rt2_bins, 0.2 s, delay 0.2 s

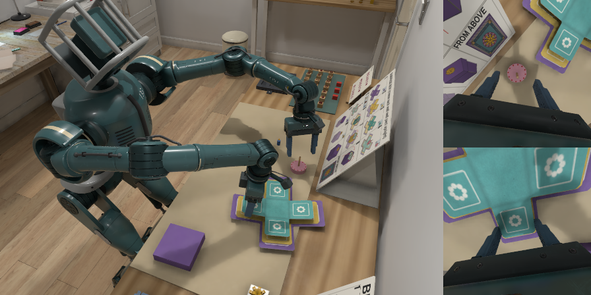R 523 -39 41, -15 -4 -99, 26 -96 0, 69. L 622 197 88, 10 -17 -98, -86 -50 0, 71. Base. Camera 724 -663 837, -31 69 -66, 92 39 -3

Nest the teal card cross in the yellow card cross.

0 128 128 123 128 130 128 100 128 128 128 128 128 128 91 128 128 128
